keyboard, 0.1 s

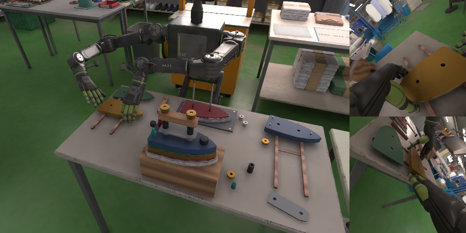R -428 687 943, -8 97 -21, 72 -9 -69, 29, tips 55 104 75, 27 144 97, 5 152 104, -17 145 97, -40 123 85. L -201 648 808, -5 100 2, 39 0 92, 88, tips 15 5 124, 22 -99 125, 4 -98 125, -13 -98 122, -28 -98 106. Base. Camera 667, 0 64 77, 100 0 0

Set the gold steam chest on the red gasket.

R> x1 middle 1 -1 1 L> x1
